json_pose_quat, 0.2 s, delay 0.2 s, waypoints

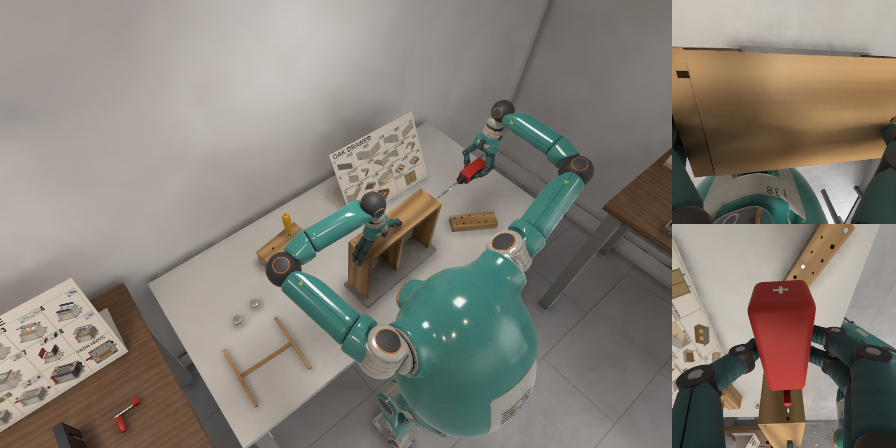R 388 -499 271, -2 29 -96, -100 -7 0, 35, tips 0 -26 145, 12 26 146, -12 26 146. L 359 -24 260, 1 -17 -99, 6 -98 17, 126, tips 0 96 131, 12 -92 135, -12 -91 136. Base. Camera -185 539 1403, 48 -35 -80, -61 -79 -2
{"right": {"position": [0.388, -0.499, 0.271], "rotation": [0.100, -0.723, 0.676, 0.107], "gripper": 0.035, "thumb": [0.000, -0.026, 0.145], "index": [0.012, 0.026, 0.146], "middle": [-0.012, 0.026, 0.146]}, "left": {"position": [0.359, -0.024, 0.260], "rotation": [0.085, 0.996, 0.031, 0.004], "gripper": 0.126, "thumb": [0.000, 0.096, 0.131], "index": [0.012, -0.092, 0.135], "middle": [-0.012, -0.091, 0.136]}, "base": [0.000, 0.000, 0.000]}

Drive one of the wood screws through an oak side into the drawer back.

{"right": {"position": [0.391, -0.494, 0.274], "rotation": [0.109, -0.722, 0.672, 0.120], "gripper": 0.020, "thumb": [0.000, 0.015, 0.123], "index": [0.012, -0.011, 0.128], "middle": [-0.012, -0.011, 0.128]}, "left": {"position": [0.359, -0.022, 0.253], "rotation": [0.060, 0.998, 0.027, 0.001], "thumb": [0.000, 0.077, 0.143], "middle": [-0.012, -0.092, 0.135]}}
